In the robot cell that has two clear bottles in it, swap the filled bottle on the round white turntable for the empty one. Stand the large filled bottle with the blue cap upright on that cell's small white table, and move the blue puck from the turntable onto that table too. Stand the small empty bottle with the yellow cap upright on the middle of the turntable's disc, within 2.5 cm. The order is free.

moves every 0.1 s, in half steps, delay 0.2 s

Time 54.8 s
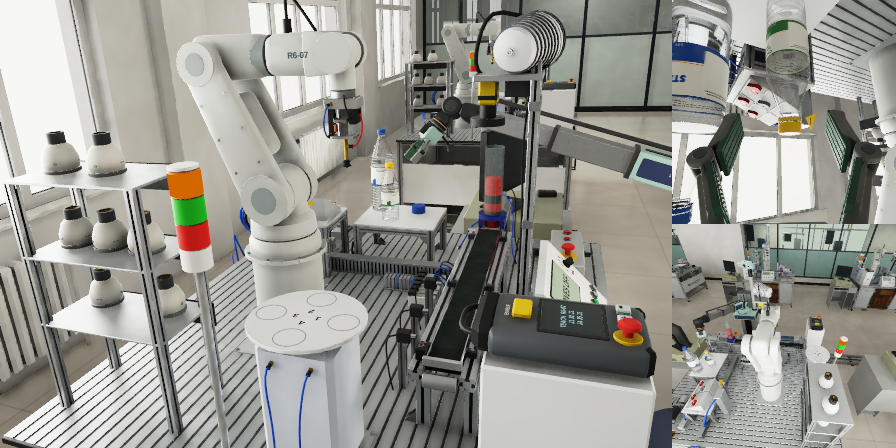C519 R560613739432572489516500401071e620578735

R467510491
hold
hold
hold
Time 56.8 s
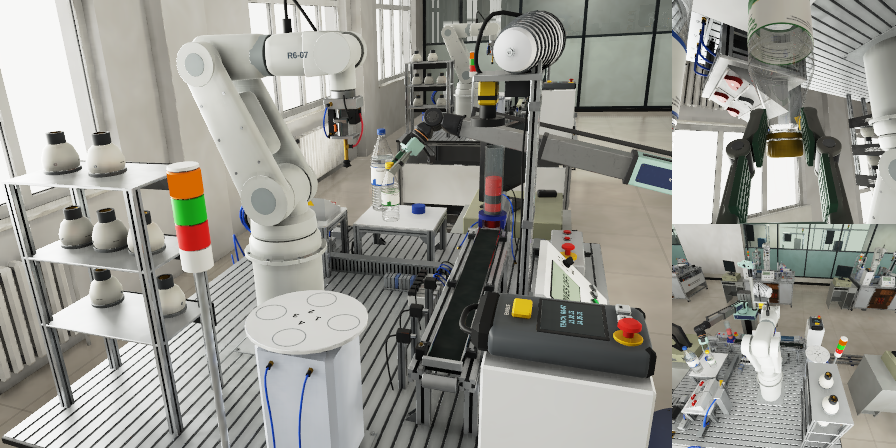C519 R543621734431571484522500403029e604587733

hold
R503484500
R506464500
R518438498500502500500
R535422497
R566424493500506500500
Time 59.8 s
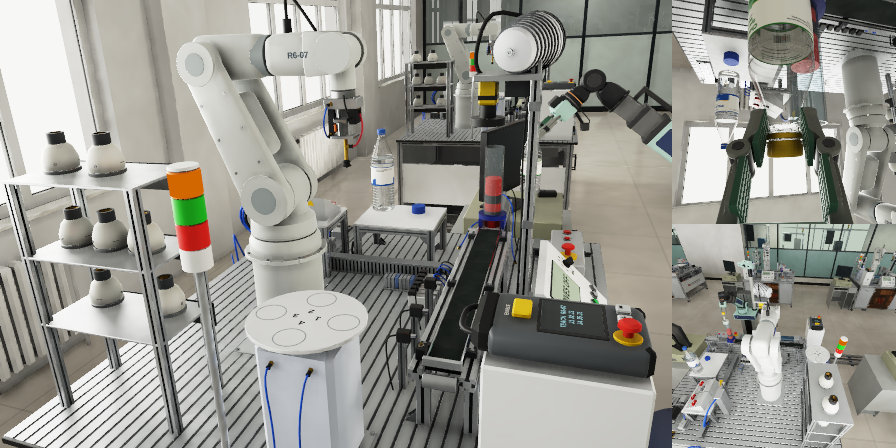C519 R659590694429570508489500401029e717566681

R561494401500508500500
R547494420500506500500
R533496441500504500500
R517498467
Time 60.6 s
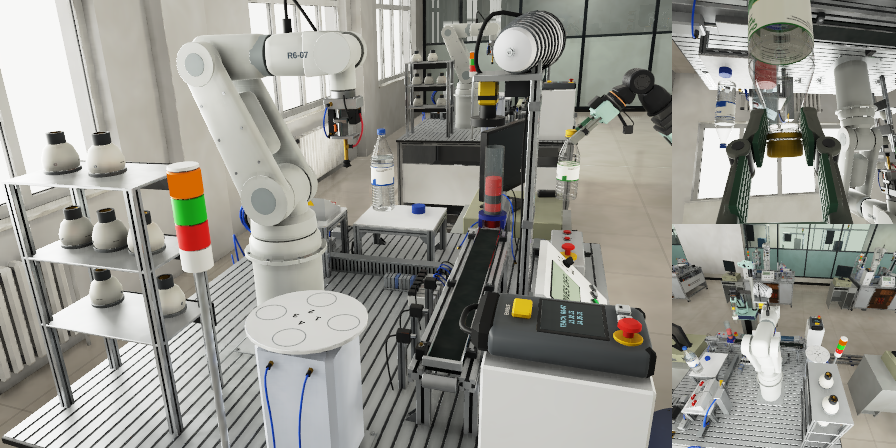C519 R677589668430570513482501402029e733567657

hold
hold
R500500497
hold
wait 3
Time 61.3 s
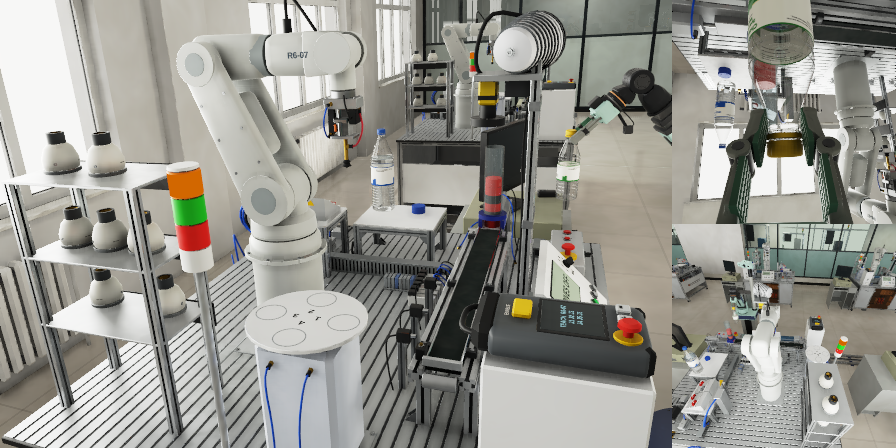C519 R676589667430571513482501402029e733567657

B500501500
B500502500
B500503500
B500505500
B500506500
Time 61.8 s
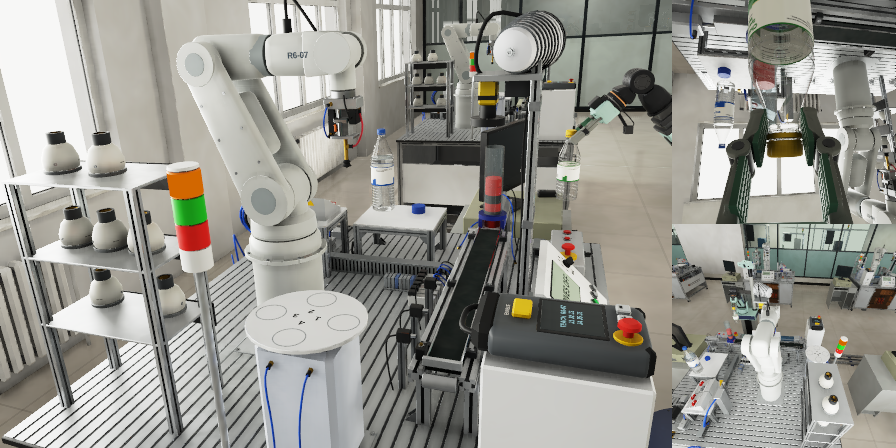C519 R676589667430571513482500402029e733567657

B501507500
B501508500
R499500501 B500510500
B499510500
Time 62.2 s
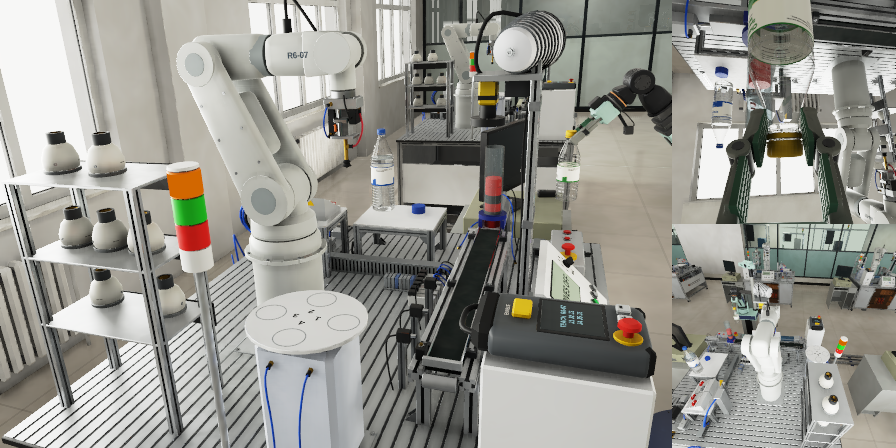C519 R675589664430571513482500402029e731566653

B500510500
B501510500
B500510500
B500510500
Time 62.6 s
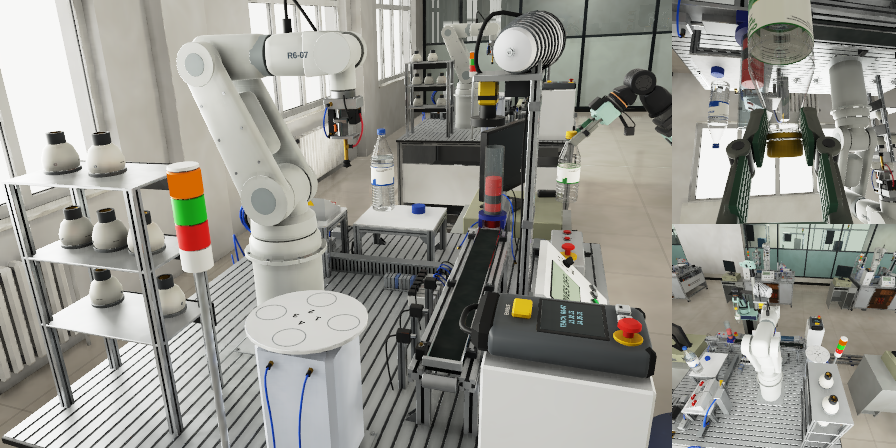C519 R673589660430571513482500402029e730566649

B500509500
B500507500
B500506500
B500505500
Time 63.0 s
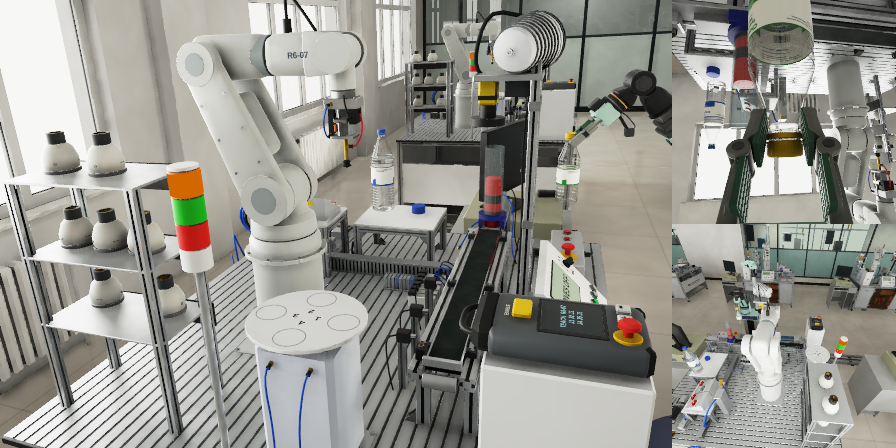C519 R672589657430571513482501402029e729566646

B500504500
hold
hold
B500501500
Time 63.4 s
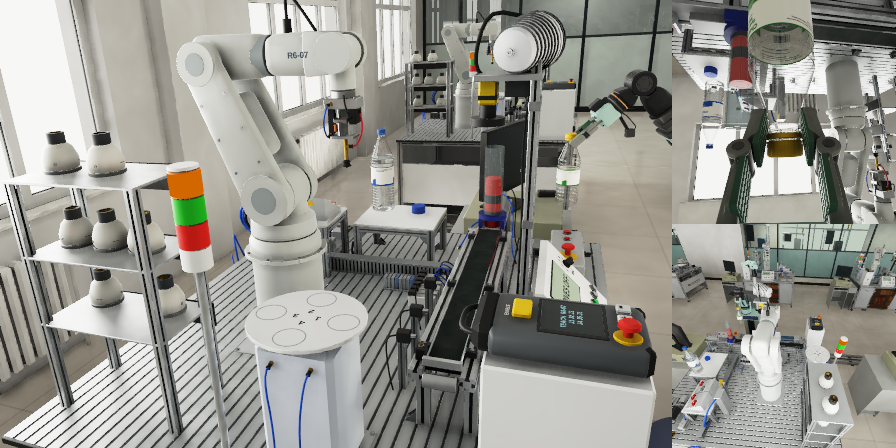C519 R671589655430571513482501402029e728566644

B500503500
B500505500
B500507500
B500508500
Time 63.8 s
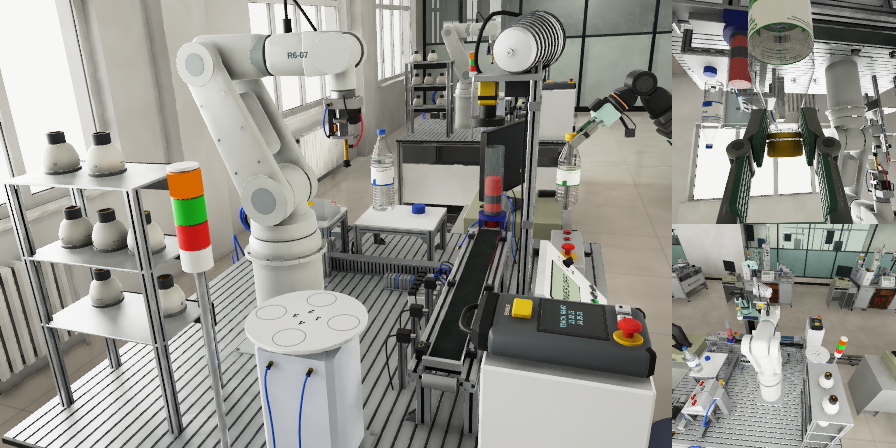C519 R671588654430571513482500402029e728566643

B500509500
B500509500
B500510500
B500510500
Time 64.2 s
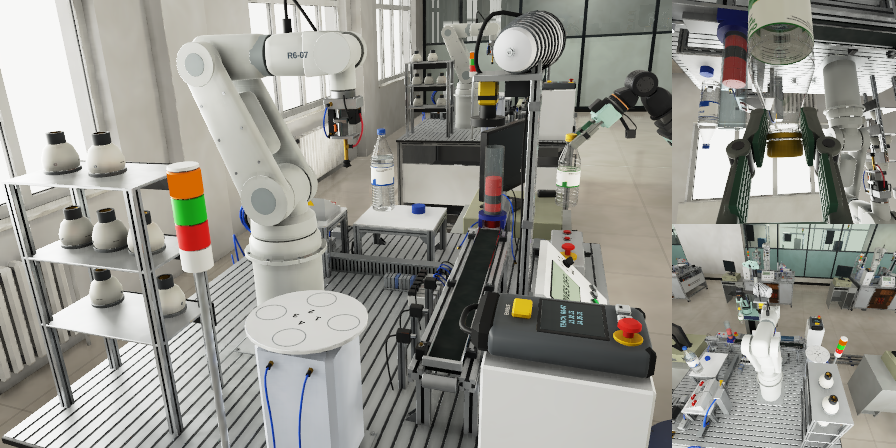C519 R670588651430571513482501402029e727566641

B501510500
B501510500
B500510500
B499509500
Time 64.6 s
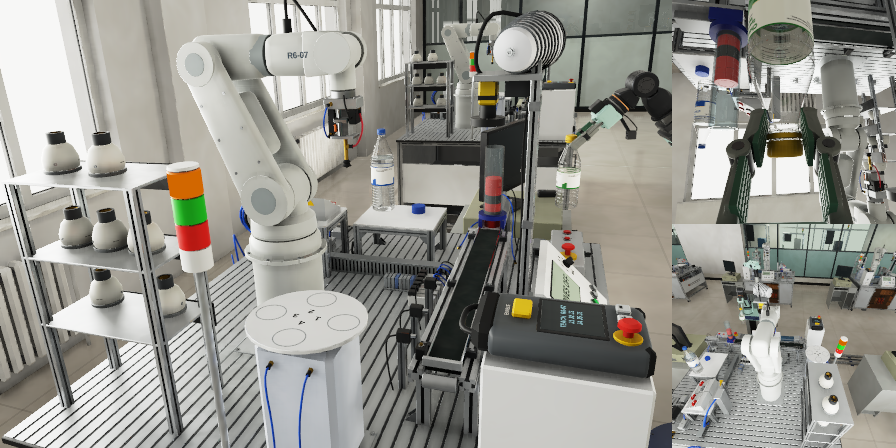C519 R668588647430571513482501402029e725566637

B500507500
B501506500
B500505500
hold
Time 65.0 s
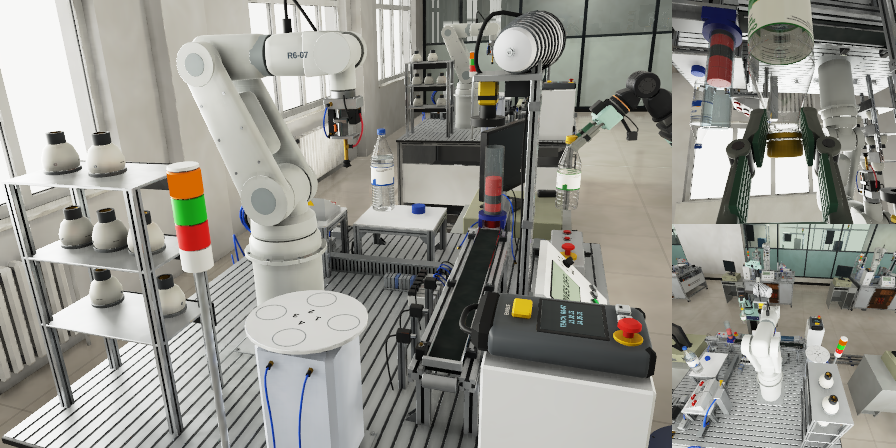C519 R667588643430571513482501402029e724566633

hold
B500501500
B500502500
B500504500
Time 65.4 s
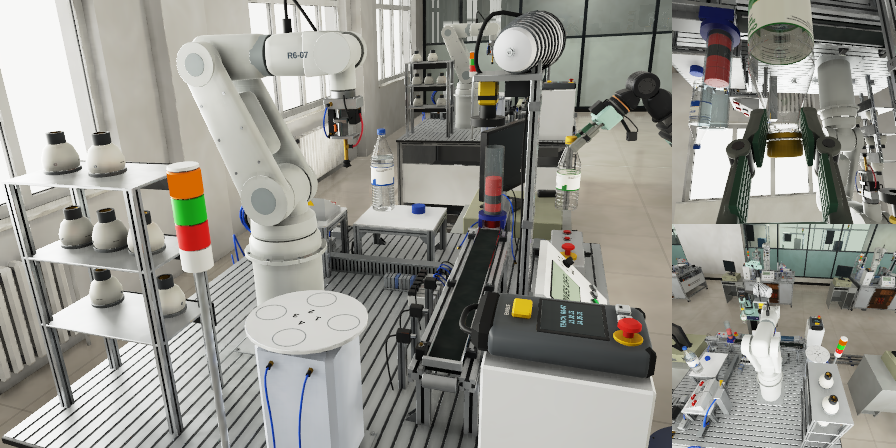C519 R666589643430571513482500402029e723566632

B500505500
B500507500
B500508500
B500509500
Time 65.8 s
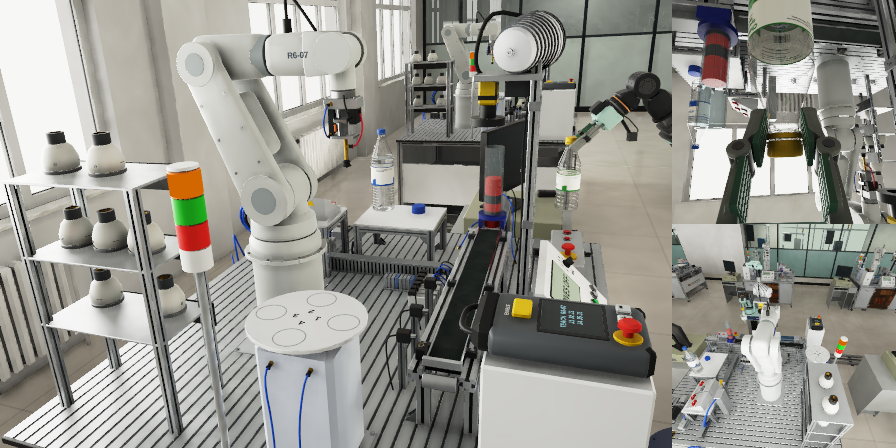C519 R666588641430571513482500402029e723566631

B500509500
B500510500
B500510500
B500510500
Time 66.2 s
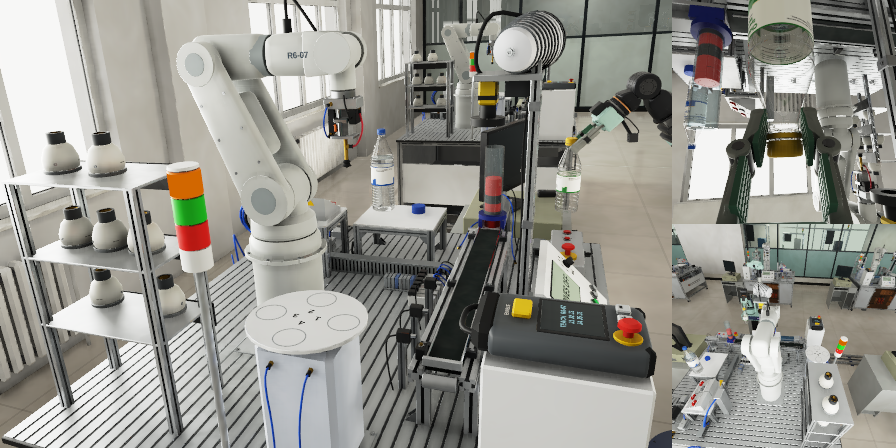C519 R665588637430571513482501402029e721566627

B500510500
B500509500
B500508500
B501507500
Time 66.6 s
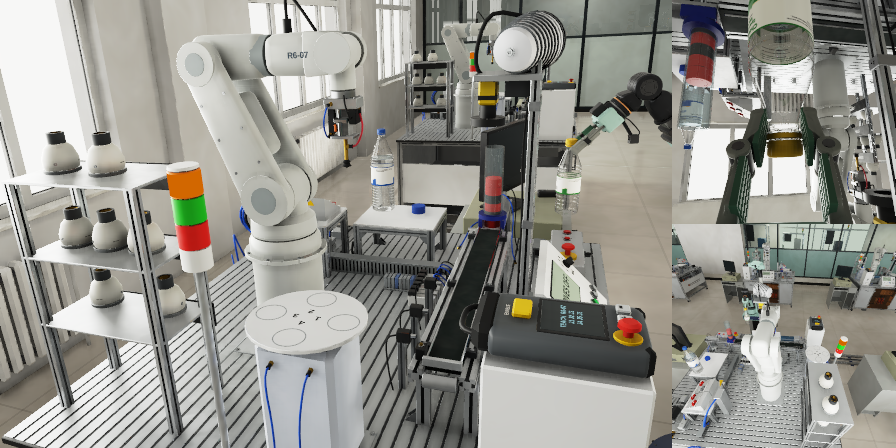C519 R663588633430571513482500402029e720566623

B501506500
B499505500
B499503500
hold
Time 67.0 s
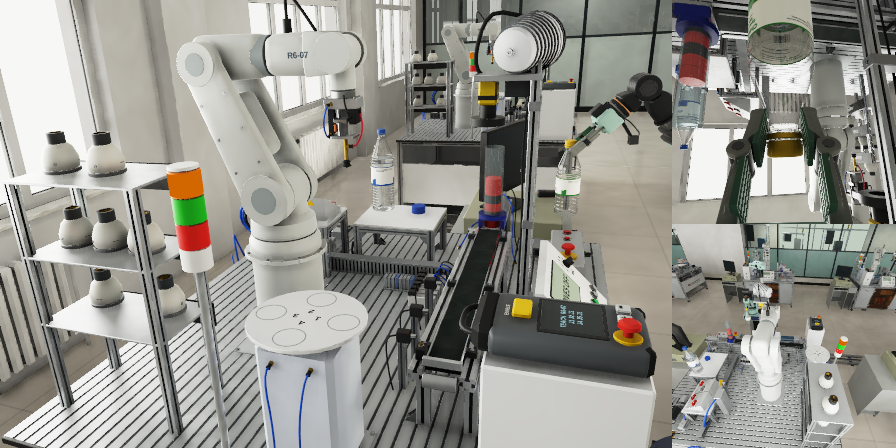C519 R662589630430571513482501402029e718566620

B501501500
B500502500
B500504500
B500505500
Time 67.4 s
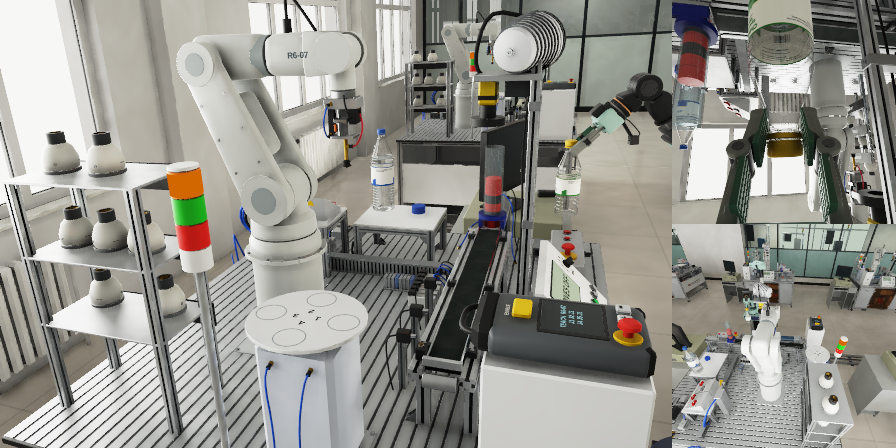C519 R661589630430571513482500402029e718566619

B500507500
B500508500
B500509500
B500510500
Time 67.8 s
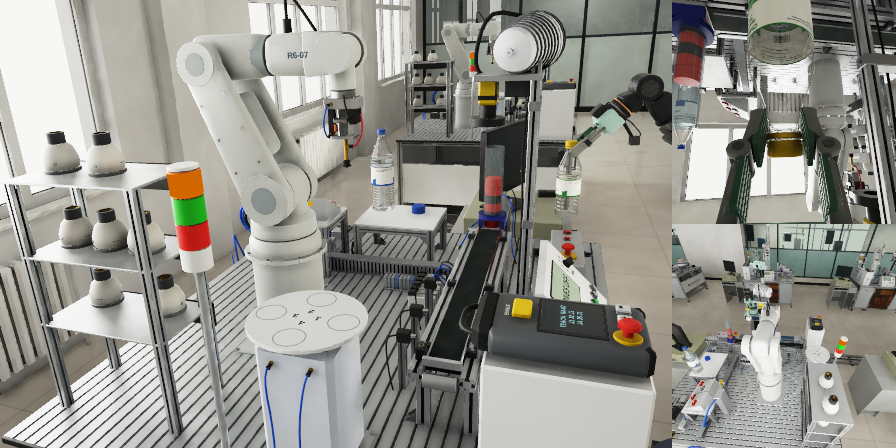C519 R661588627430571513482500402029e717566616

B500510500
B500510501
B500510501
B500510500
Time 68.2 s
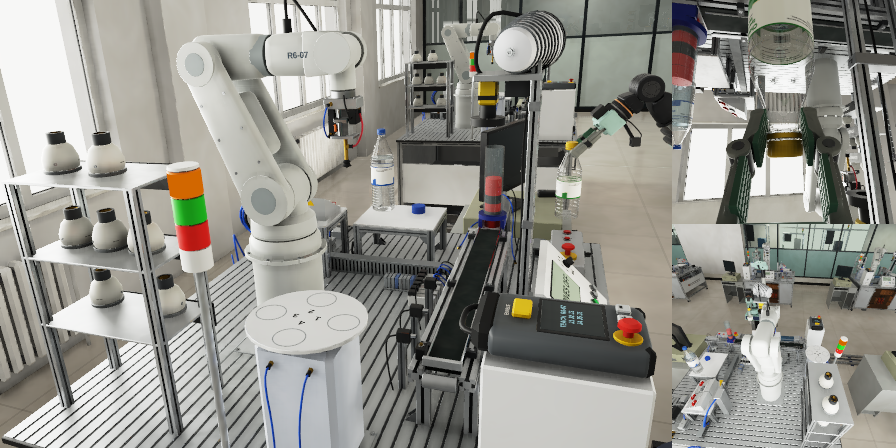C519 R659588623430571513482501402029e716566612

B500509499
B500508500
B501507500
B501506500
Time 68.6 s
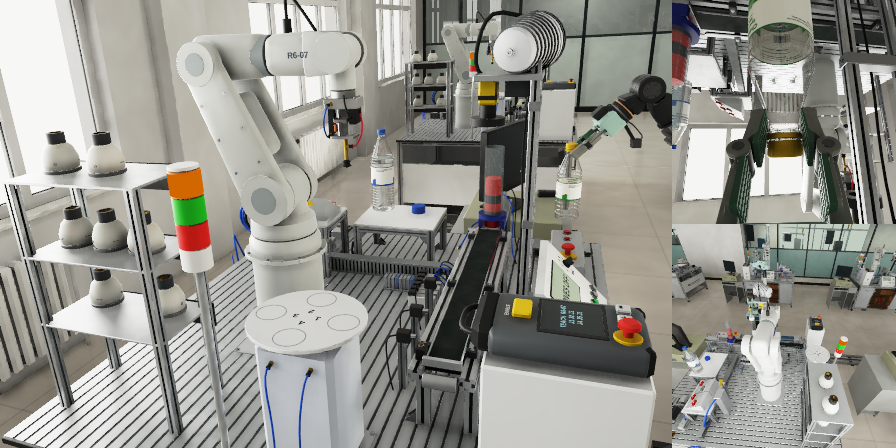C519 R658588619430571513482501402029e714566609

B499505500
hold
hold
B501501500
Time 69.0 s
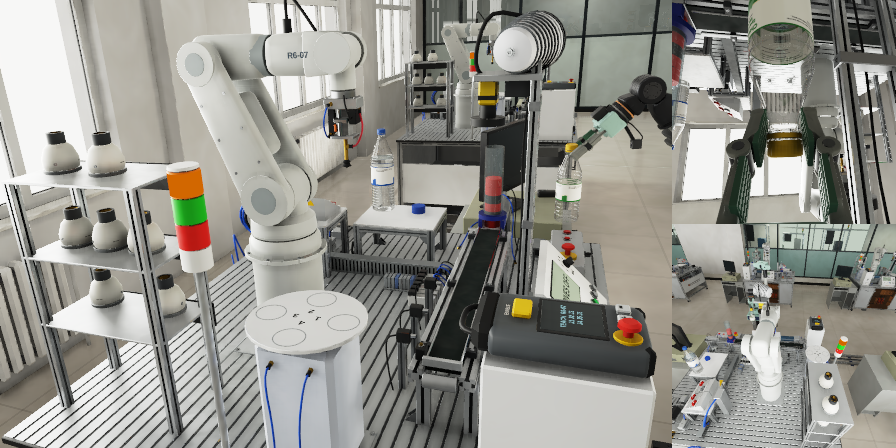C519 R657588617430571513482501402029e714566607

B500502500
B500504500
B500506500
B500507500
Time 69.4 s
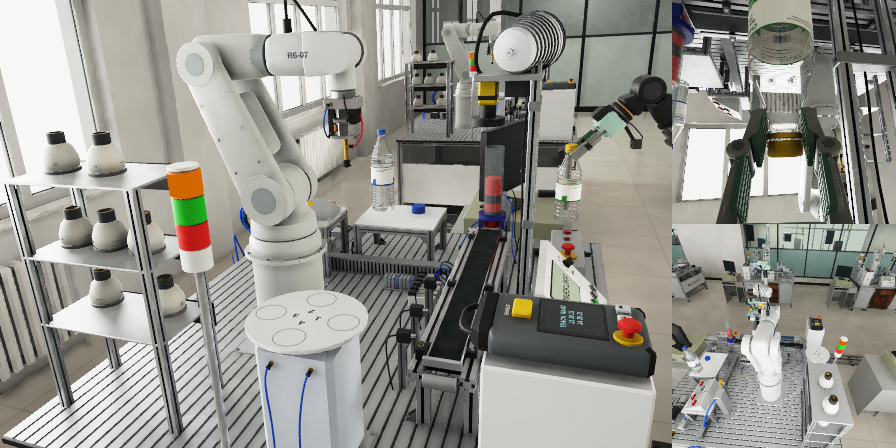C519 R657588616430571513482501402029e713566606

B500508500
B500509500
B500510500
B500510500
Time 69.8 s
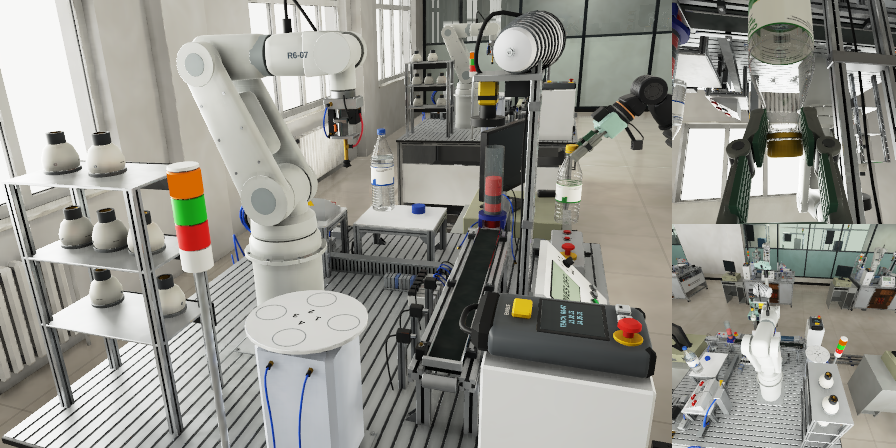C519 R656589614430571513482500402029e712566604

B500510500
B500510500
B501510500
B501509500
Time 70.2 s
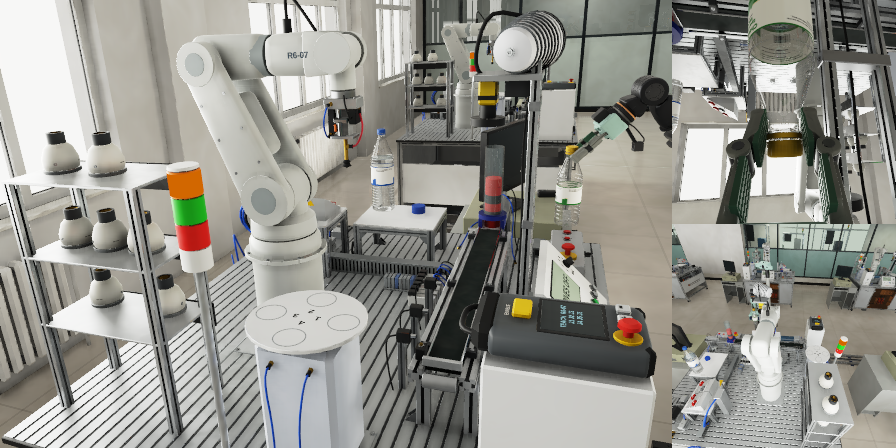C519 R654588610430571513482500402029e711566600

B500508500
B499507500
B500506500
B501504500
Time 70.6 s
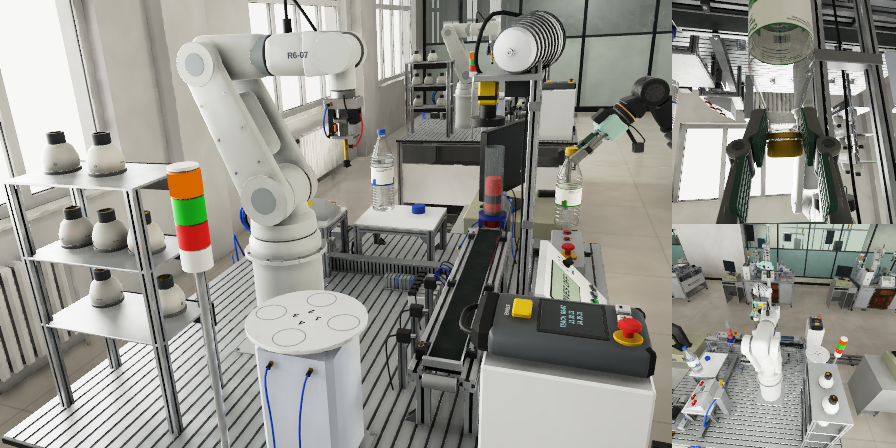C519 R653588606430571513482501402029e709566595

B500502500
hold
B500501500
B500503500
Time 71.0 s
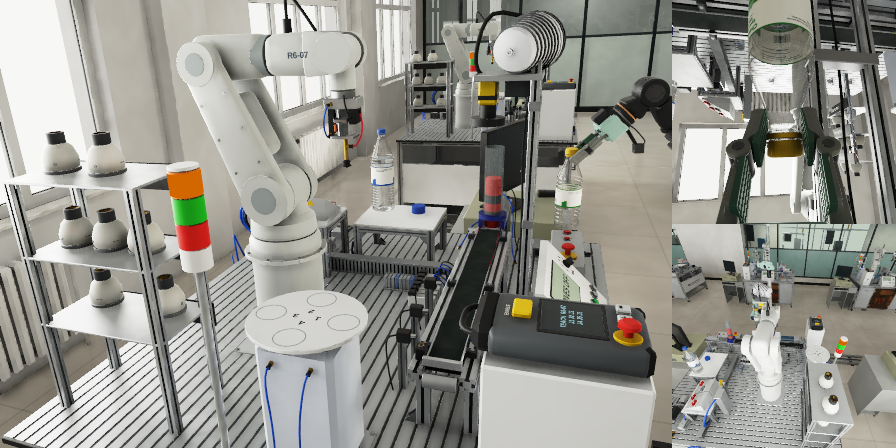C519 R652588605430571513482501402029e709566594

B500504500
B500506500
B500507500
B500508500
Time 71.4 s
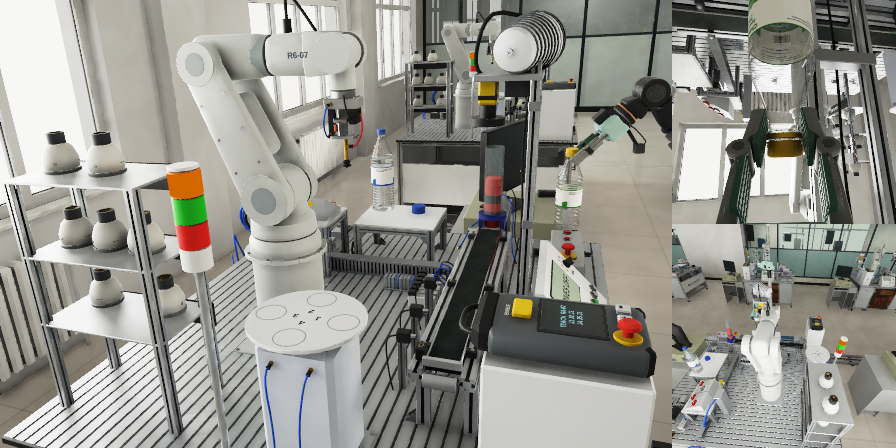C519 R651588603430571513482500402029e708566593

B500509500
B500510500
B500510500
B500510500
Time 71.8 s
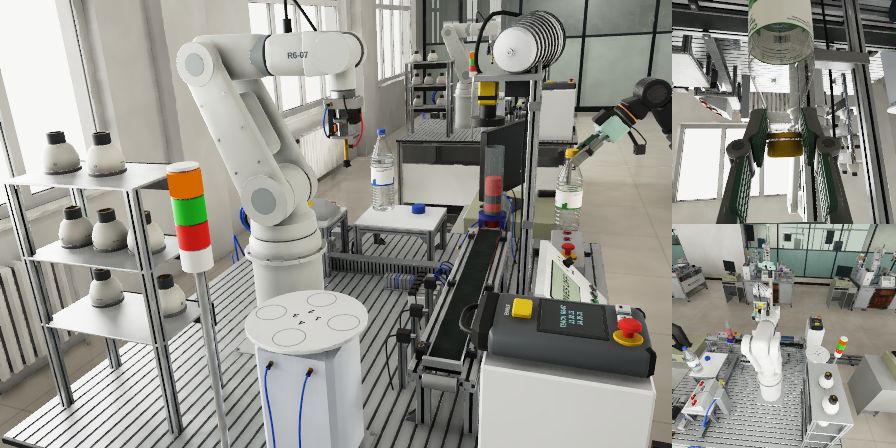C519 R650588600430571513482500402029e707566590

B500510500
B500510500
B500509500
B501508500
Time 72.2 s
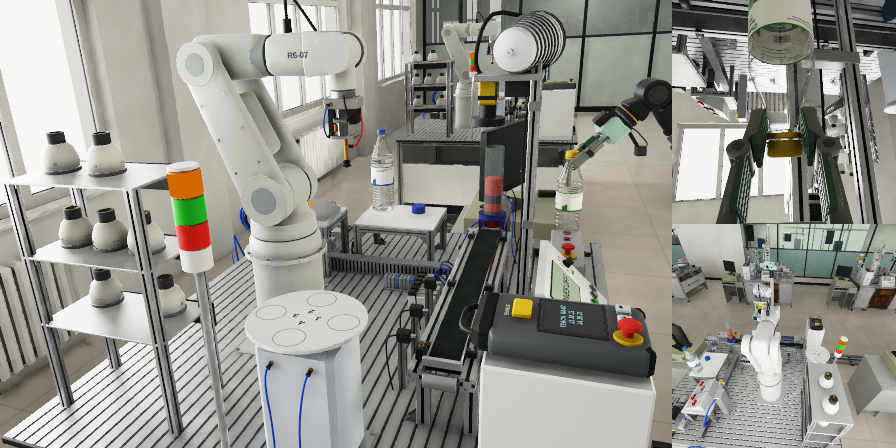C519 R649588596430571513482500402029e705566586

B501507500
B499505500
B499504500
hold
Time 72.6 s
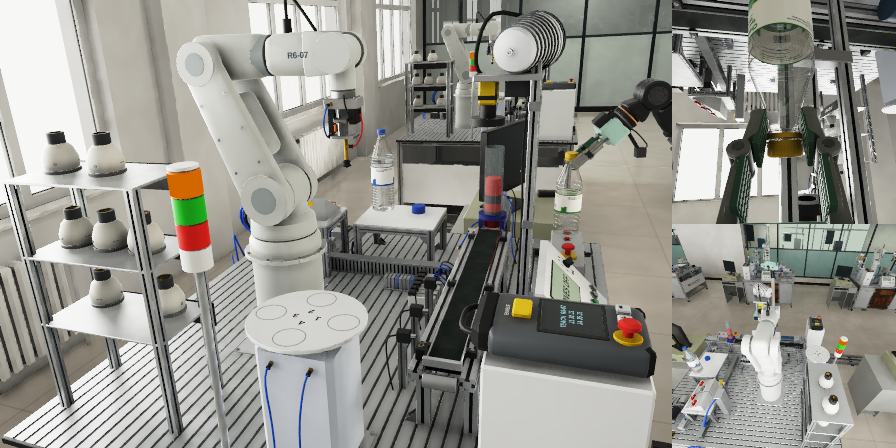C519 R647589593430571513482501402029e704566583

hold
B500501500
B500503500
B500505500
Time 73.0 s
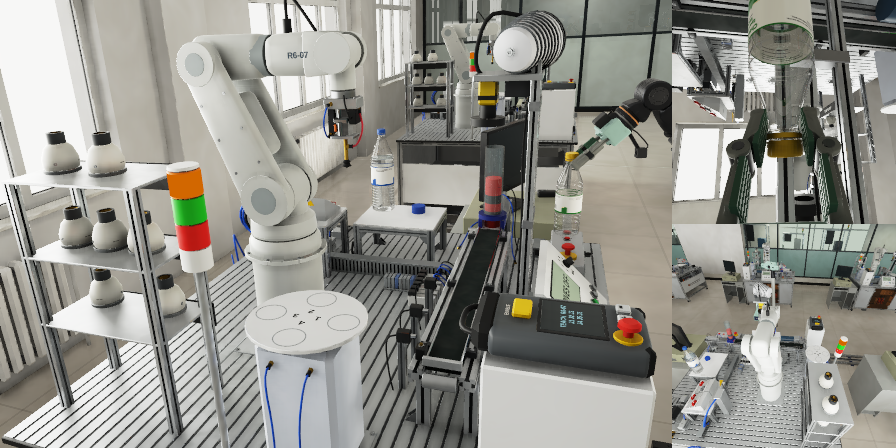C519 R647588592430571513482501402029e704566582

B500506500
B500507500
B500508500
B501509500
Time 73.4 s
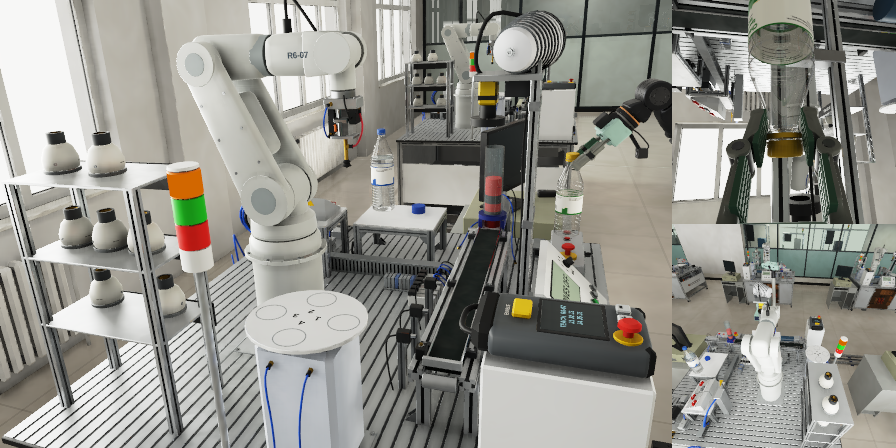C519 R647588590430571513482501402029e703566580

B501509500
B500510500
B500510500
B500510500
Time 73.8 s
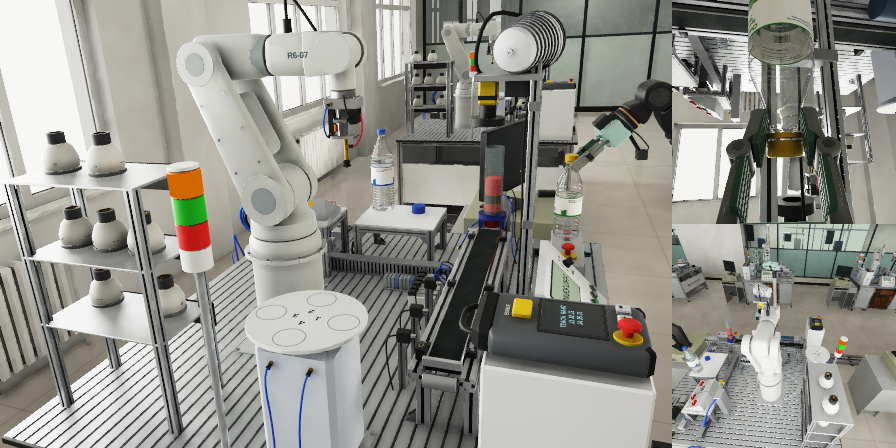C519 R645589587430571513482500402029e702566577

B500510500
B500510500
B500508500
B500507500
